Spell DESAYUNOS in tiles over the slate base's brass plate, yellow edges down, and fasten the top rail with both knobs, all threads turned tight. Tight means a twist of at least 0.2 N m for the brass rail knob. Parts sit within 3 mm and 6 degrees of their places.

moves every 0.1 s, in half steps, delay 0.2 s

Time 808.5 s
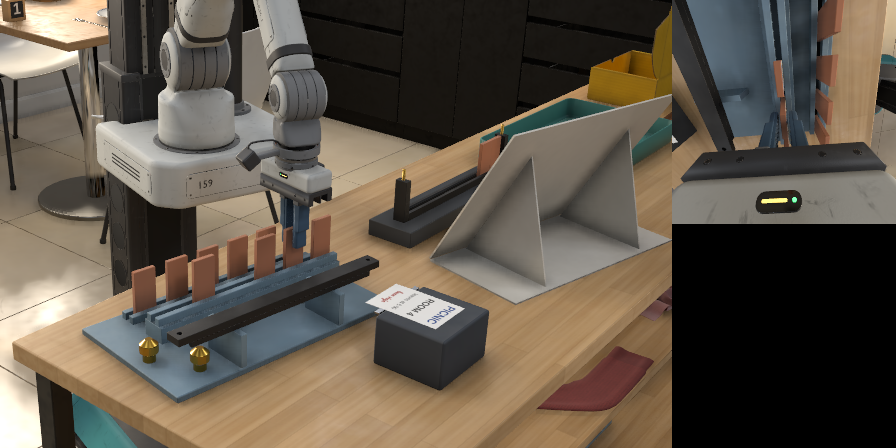C524 R491663602500600500431500573007e464537661

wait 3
R500486500
R500472500
R500452500
R501438502
R500422500
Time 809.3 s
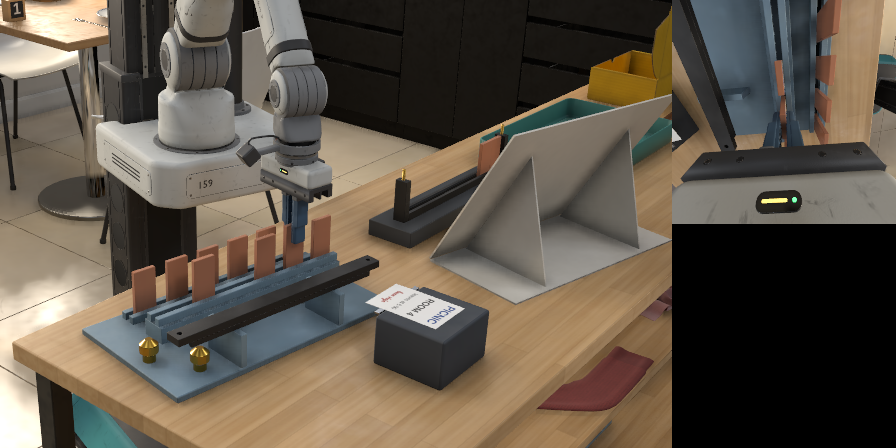C524 R491660602500600500431500573006e463535664

R499412503
R506412510
R518420523
R540442547
R557466570501496502500
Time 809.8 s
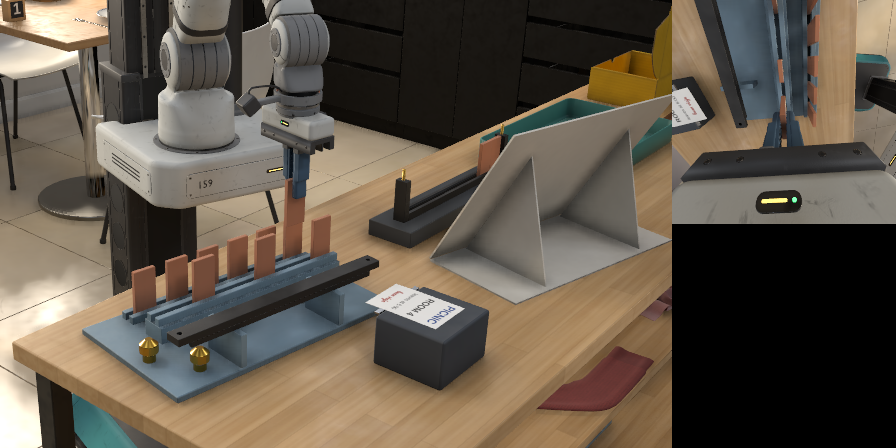C524 R492639603501600500432500573006e458529675

R568486585
R572496590500496500500
R572500590499496498500
R572500590
R572500590502496499500
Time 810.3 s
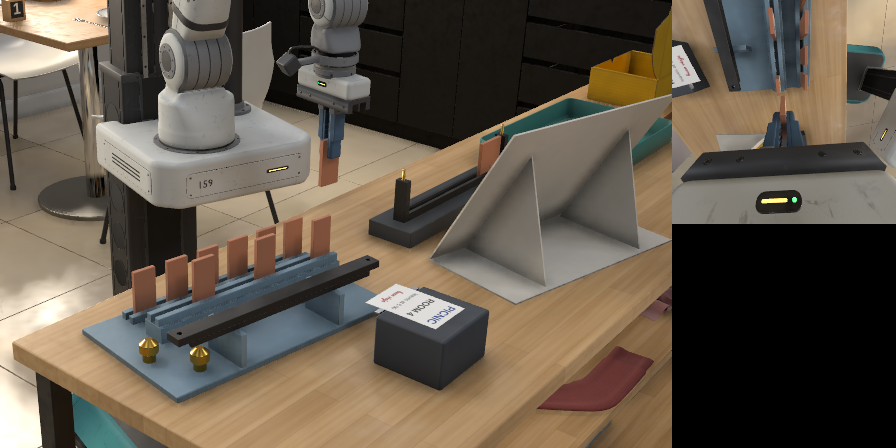C524 R508633622499600500430500571006e460525687

R573500587502496499500
R574500589502496499500
R574500589500496500500
R574500589500496500500
R574502589501496497500
